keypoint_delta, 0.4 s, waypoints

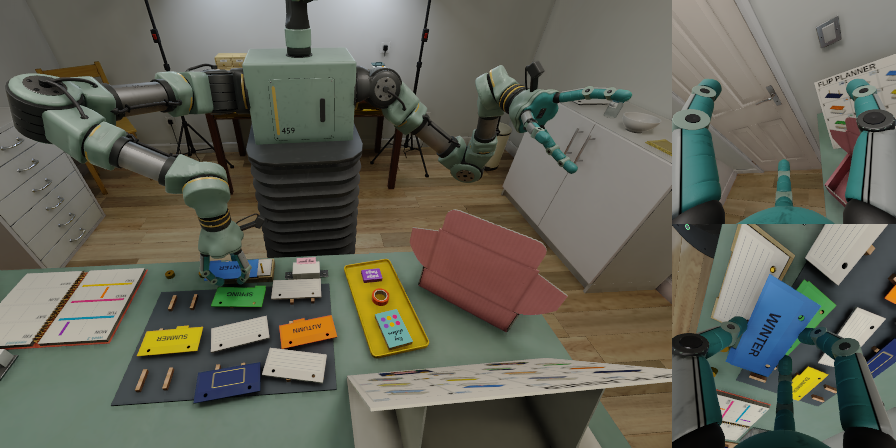R -241 554 478, 0 100 -4, 10 -4 -99, 55, tips 0 -54 147, 22 14 148, -22 15 149. L 441 233 534, 29 7 -96, -95 -7 -29, 142, tips 0 82 147, 71 -41 147, -71 -41 147. Base. Camera 627, 1 64 77, 100 -1 0

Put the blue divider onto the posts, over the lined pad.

R518509549505500485498501515t500506500i498496499m502497499 L501500500 B500500500
